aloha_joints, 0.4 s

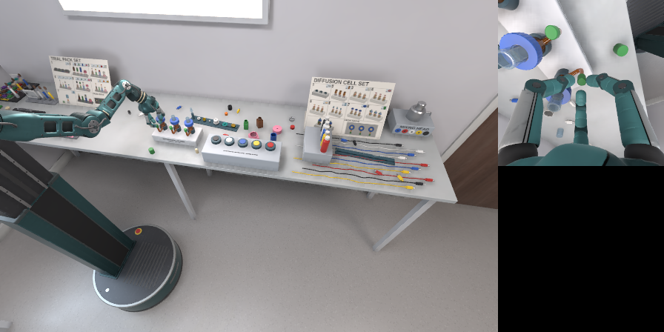R joints -88 41 55 -33 -74 -121, 157 550 135, 0 0 -100, -85 -53 0, 21, tips 0 -20 152, 16 9 152, -16 9 152. Torso joints 835. Base. Camera 888 -295 986, -16 60 -79, 98 21 -3
[-1.535, 0.708, 0.967, -0.583, -1.287, -2.113, 0.14, 0.000, -0.020, 0.152, 0.016, 0.009, 0.152, -0.016, 0.009, 0.152, 0.835, 0.000, 0.000, 0.000]

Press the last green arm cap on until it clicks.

[-1.535, 0.705, 0.954, -0.585, -1.273, -2.103, 0.18, 0.000, -0.021, 0.152, 0.019, 0.011, 0.153, -0.018, 0.011, 0.152, 0.835, 0.000, 0.000, 0.000]
